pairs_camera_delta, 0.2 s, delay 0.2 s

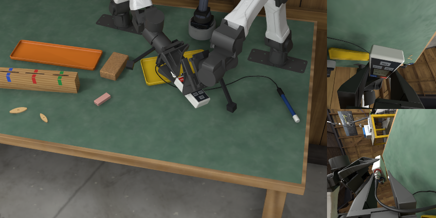R 34 -98 1650, 59 72 -36, -20 56 80, 34. L 86 -56 1623, -58 21 78, -73 29 -62, 55. Camera 1250, -4 -69 -72

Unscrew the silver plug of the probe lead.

R: position x=+0 y=-13 z=-1 rotation rx=+25.9 ry=+31.8 rz=-16.7 | L: position x=+0 y=+0 z=+0 rotation rx=+0.0 ry=-0.1 rz=+0.0 grip=-10
